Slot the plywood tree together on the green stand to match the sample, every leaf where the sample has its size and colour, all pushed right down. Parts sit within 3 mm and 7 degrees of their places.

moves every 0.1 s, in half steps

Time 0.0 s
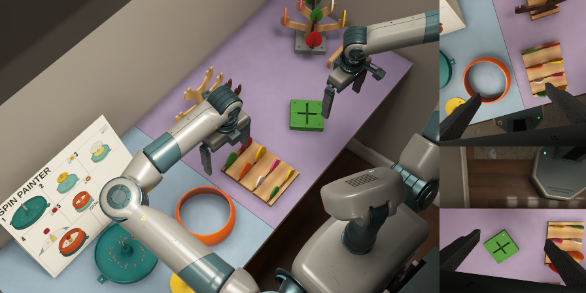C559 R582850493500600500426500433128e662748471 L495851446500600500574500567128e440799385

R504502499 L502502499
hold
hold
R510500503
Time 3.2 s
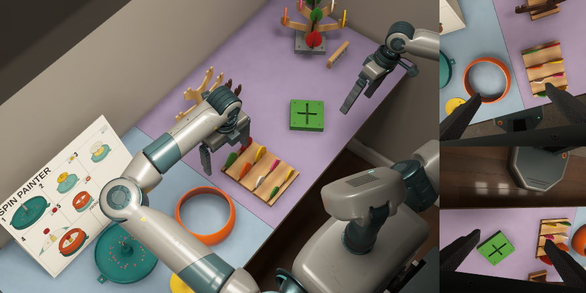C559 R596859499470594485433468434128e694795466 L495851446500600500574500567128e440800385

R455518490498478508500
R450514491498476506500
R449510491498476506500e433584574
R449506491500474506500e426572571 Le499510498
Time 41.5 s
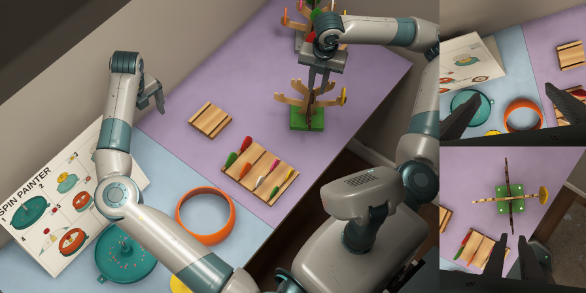C559 R562846500501600501594500467022e650795498 L435840467500600500574500567128e439790382

R403576428498522501500
R405582429499522502500
R405586429499522502500
R407588430499522502500e369524525
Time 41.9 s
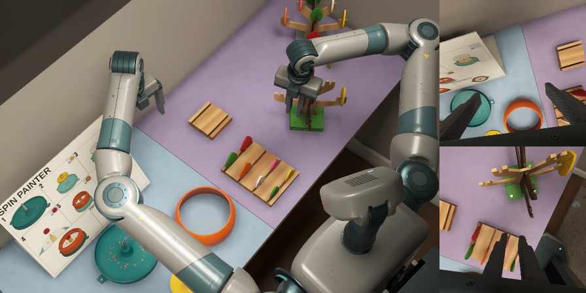C559 R545860489501600500589499455022e634797503 L435840467500600500574500567128e439790382

R407586430499520502500
R407586430499520502500
R407584430499518502500
R405584429499518502500
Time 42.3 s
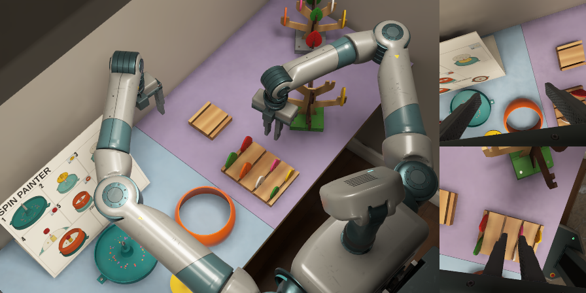C559 R529874477501600500584499445022e614801506 L435840467500600500574500567128e439790382

R406578431499518502500
R408574432499516502500e364544486
R421562442499514502500
R443550455
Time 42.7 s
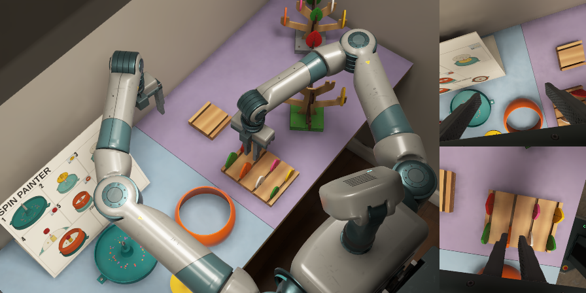C559 R514886467501600500578499438022e593807505 L435840467500600500574500567128e439790382

R465534472501506502500
R486520485
hold
hold
hold
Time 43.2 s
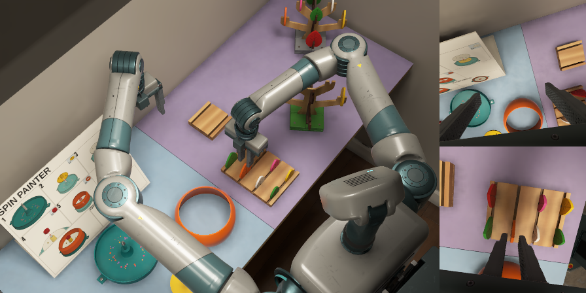C559 R511889465500600500577500436022e587809503 L435840467500600500574500567128e439790382

R502522499499500502500
R502544499498500501500
R504558499
R504556499
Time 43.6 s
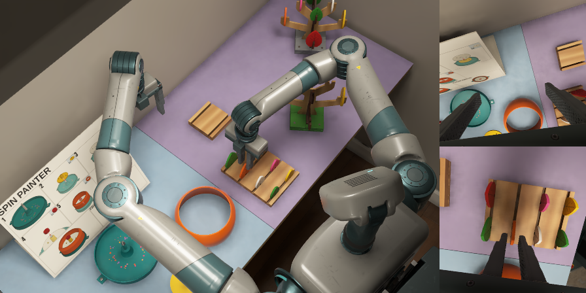C559 R510893464500600500577500436022e587813503 L435840467500600500574500567128e439790382

R504538499
hold
hold
hold
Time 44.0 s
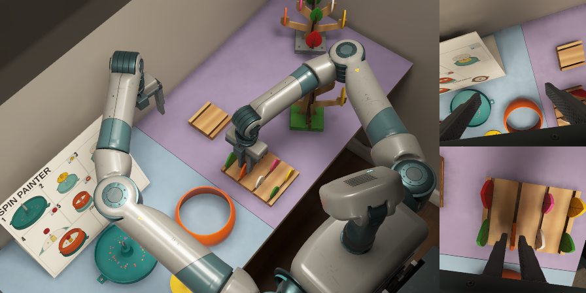C559 R511899464500600499577500436022e587816503 L435840467500600500574500567128e439790382

R502500499500500500478
hold
hold
hold
R502498499
